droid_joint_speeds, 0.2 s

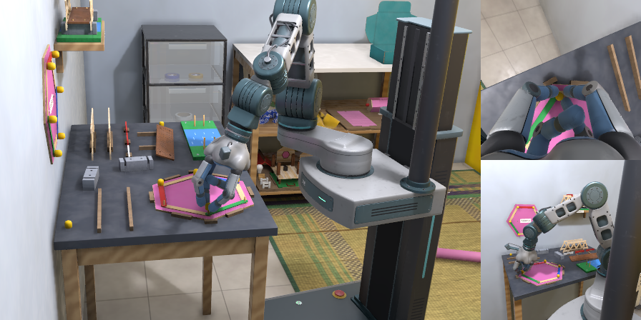R joints 60 -109 16 114 18 31 114, 496 119 820, 39 5 -92, 22 -97 4, 13, tips 0 -19 158, 20 0 158, 0 13 158, 24 0 98. Torso joints 462. Camera 903 1321 1442, -34 -86 -38, -93 35 4

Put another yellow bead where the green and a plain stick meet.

[0.00, 0.01, 0.04, 0.01, -0.01, -0.05, 0.02, 0.94, 0.000, 0.000, 0.000, 0.000, 0.000, 0.000, 0.000, 0.000, 0.000, 0.000, 0.000, 0.000, 0.000]
